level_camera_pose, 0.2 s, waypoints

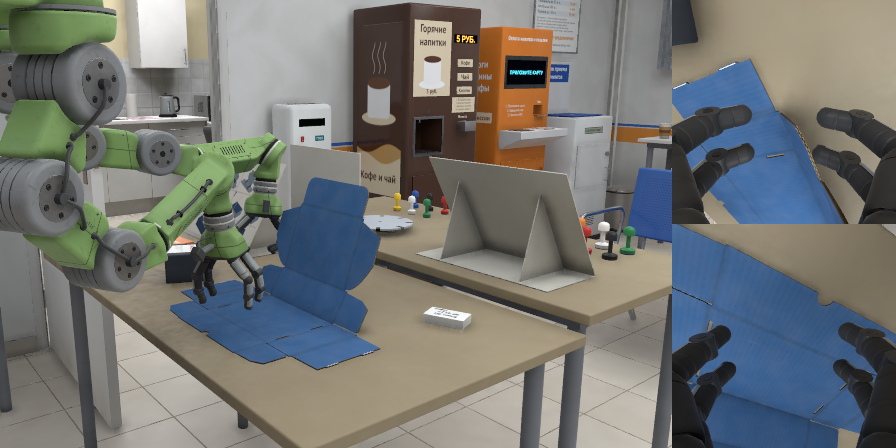R -215 429 1263, 8 99 11, -91 3 41, 91, tips 18 -53 147, 18 54 147, -18 54 147, -18 -54 147. L -196 425 1599, -11 99 -12, 95 14 27, 49, tips 18 32 133, 18 -33 134, -18 -33 134, -18 33 134. Base. Camera 510, 0 22 98, 100 0 0
R446607566508599511409503541091t500500500i500500500m500500500r500500500 L451606650489599488595514527049t500500500i500500500m500500500r500500500 B500500500

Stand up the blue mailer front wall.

R446611560509599509402507517064t500510498i500481488m500479487r500521487 L457609627490599490554514583085t500518514i500482513m500482513r500522514
